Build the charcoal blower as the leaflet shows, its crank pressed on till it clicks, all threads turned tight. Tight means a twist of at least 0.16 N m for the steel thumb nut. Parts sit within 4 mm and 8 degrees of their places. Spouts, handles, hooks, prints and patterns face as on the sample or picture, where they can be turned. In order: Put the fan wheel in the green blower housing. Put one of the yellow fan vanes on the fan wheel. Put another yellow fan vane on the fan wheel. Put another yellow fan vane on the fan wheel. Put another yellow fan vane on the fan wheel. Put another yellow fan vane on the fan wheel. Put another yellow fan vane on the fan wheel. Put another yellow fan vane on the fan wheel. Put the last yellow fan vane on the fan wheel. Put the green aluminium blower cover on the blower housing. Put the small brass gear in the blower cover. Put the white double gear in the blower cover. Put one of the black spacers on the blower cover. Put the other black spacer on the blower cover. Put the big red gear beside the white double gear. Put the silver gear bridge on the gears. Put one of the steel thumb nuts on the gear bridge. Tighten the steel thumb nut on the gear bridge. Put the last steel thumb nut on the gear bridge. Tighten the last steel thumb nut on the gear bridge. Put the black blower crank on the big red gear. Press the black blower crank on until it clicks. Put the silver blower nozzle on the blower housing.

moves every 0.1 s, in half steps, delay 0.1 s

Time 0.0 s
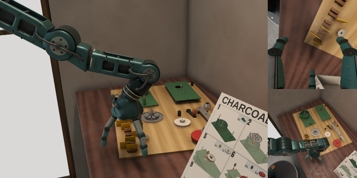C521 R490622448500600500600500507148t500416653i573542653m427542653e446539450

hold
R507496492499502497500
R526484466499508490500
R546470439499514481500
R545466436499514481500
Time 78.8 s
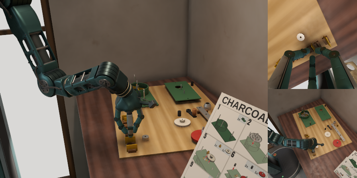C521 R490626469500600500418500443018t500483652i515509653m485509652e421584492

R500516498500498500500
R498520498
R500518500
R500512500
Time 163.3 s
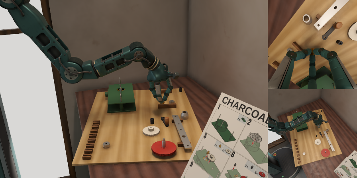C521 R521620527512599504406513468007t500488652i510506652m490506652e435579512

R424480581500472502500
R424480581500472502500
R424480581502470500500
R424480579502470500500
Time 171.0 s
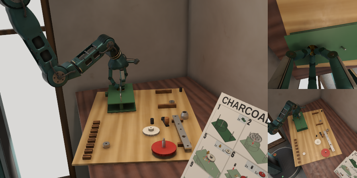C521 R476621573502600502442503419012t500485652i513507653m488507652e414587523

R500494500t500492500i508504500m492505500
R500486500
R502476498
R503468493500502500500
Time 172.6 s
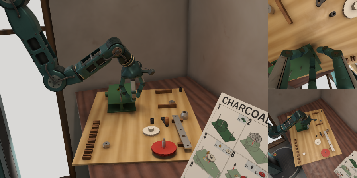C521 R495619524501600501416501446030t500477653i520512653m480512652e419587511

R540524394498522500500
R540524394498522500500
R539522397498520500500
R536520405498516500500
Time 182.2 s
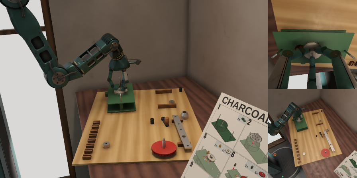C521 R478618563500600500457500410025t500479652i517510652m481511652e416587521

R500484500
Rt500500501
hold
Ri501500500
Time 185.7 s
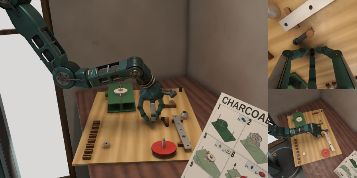C521 R511632503500600500417500444026t500479653i519511652m482511653e432581503

hold
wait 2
Rt500506500i497498501m505497500
R500502500
Rt500506499i496498500m505497499
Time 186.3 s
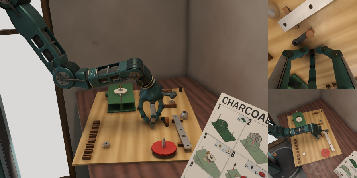C521 R511633503500600500417500444024t500480653i518511652m483510653e432581503

Rt500506500i495497500m506497500
Rt500505500i495497500m505497500
Rt500505500i495497500m505497500
Rt500503498i495497497m505497497
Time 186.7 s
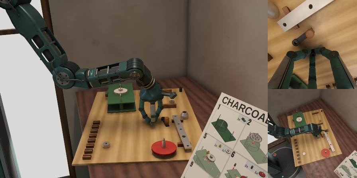C521 R511633503500600500417500444011t500487653i514508653m488507653e432581503

Rt500507495i489494493m511494493
R498496502t500512493i484491489m516491489
R493488507t500512493i483490489m516491489
R485478515
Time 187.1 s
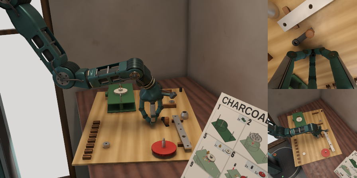C521 R511633503500600500417500444008t500489652i513507652m490506652e431581503

R475472526500498500500t500511494
R460462537500496500500
R450454548500494500500
R440448558500492500500
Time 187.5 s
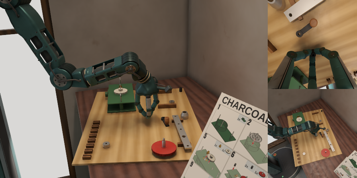C521 R506627508500600500418500443008t500489651i513507652m490506652e427583505

R433446565500492500500
R428446568500490502500
R430448568500488502500
R438458560500490502500
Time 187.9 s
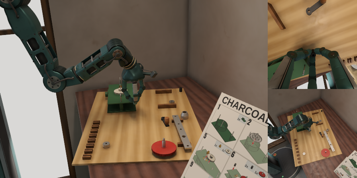C521 R490614523501600500422500437008t500489651i513507652m490506652e417587511

R448470549500490502500
R460480539502492502500
R472488529502494502500
R485496517
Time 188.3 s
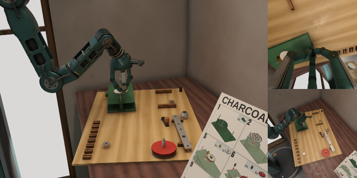C521 R480608533500600500426500432008t500489651i513507652m490506652e413588513

R493502507
R498502502
hold
hold
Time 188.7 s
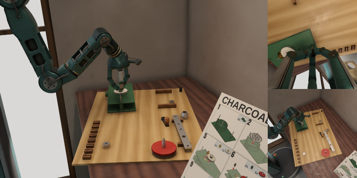C521 R479608535500600500427500432008t500489651i513507652m490506652e412588513

R500502502
R502504502498498500500m515492491
R501510504496498501500
R501512504494500501500
R501514504
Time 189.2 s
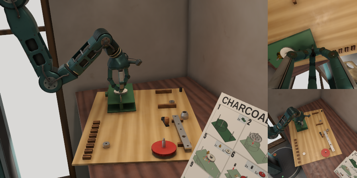C521 R479610535499600497427498431008t500489651i513507652m490506652e412588513

R502512502496500499500
R500510502498500500500
R500506500
R500504500
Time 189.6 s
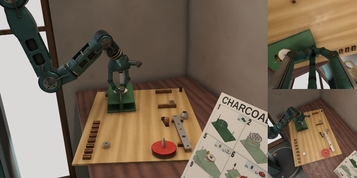C521 R479612536500600496427497432008t500489651i513507652m490506652e412588513

Rm515493491
Rm515493491
Ri483490489m515493491
Rt500510495m515493491
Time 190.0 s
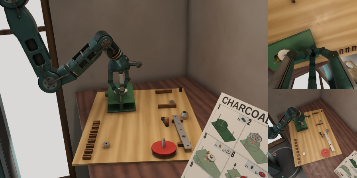C521 R479612536500600496427497432008t500489651i513507652m490506652e411588513

R500506500m515493491
R500514500m515493491
R500526500m515493491
R500536500m515493491
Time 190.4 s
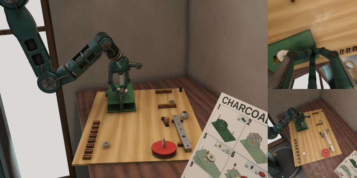C521 R479614536499600496427497432008t500489652i513507652m490506652e411589513

R500534500m515493491
R500528500m516493491
R500518500m516493491
R500510500m516493491
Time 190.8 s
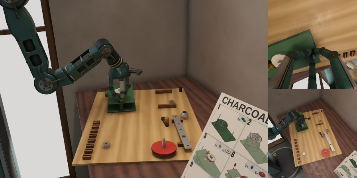C521 R479621535499600496427497432008t500489652i513507652m490506652e407589512

Rm516493491
Rt501510495i483489490m516493491
Rt501510495m516493491
Rt501510495m516493491
Rt500508496i487492492m512495493
R500500500t500503499i495497498m504498498
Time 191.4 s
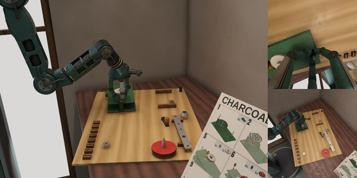C521 R479621535500600496427497432009t500489652i514508653m489506652e407589512

Rt500499500i501500500m499500500
R502500500t500499500
Rt500498500i501501500m499501500
Rt500498500i502501500m498501500
R500498500t500494500i505503500m494503500
R500494500t500493500m493504500
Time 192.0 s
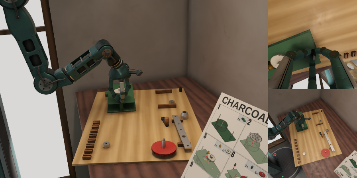C521 R479622535500600496427497432014t500486652i516509653m487507652e407589512

R500486500i502501500m495503500
R500476500
R502466500
R507458503
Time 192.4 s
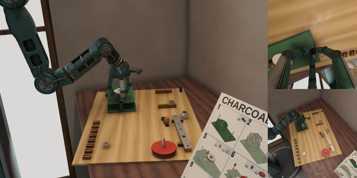C521 R479619535500600496427497432025t500480652i519511653m482510652e408589513

R515454509t500499501
R527460517500498500500
R542468526500496500500
R558482537500494502500
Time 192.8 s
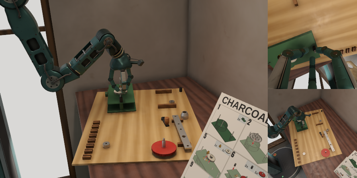C521 R483609538500600496428497431026t500479653i518511653m482511652e418586516

R573494546500494500500
R586506553500494500500
R593514556500494500500
R597516559
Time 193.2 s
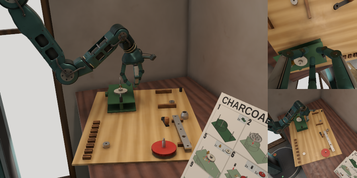C521 R499609548499600495431496428026t500479653i518511653m482511652e433579522

R597516559502496498500
R591516558502494498500
R584514552
R569512543
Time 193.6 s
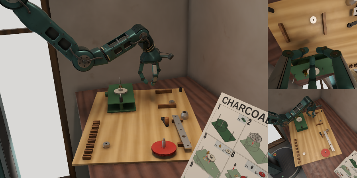C521 R518612560498600495433495426026t500479653i518511653m482511652e449567529

R557508533501498496500
R539506521
R524504515500498498500
R511504506
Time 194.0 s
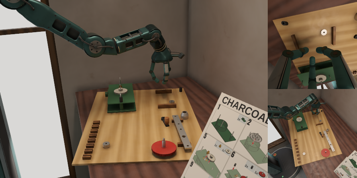C521 R529614566499600495434496425026t500479653i518511653m482511652e456557533

hold
hold
R500500500
hold
hold
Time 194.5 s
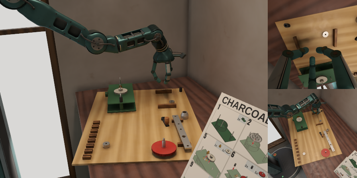C521 R530614567500600495434496425026t500479653i518511653m482511652e457557533

R500498500e500508500
Re500514500
Re500518500
Re500518500
Re502520500
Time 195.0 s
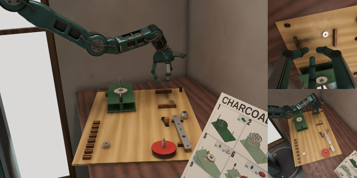C521 R530614567500600495435496424026t500479653i518511653m482511652e457559533

R500498500e502524500
Re504528501
Re504530501
Re506530501
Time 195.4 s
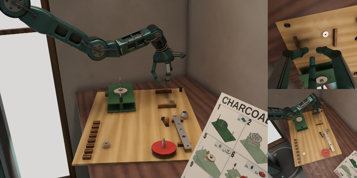C521 R530614567500600495435496425026t500479653i518511653m482511652e457566533

Re506530501
Re508532501
Re508532501
Re508530501
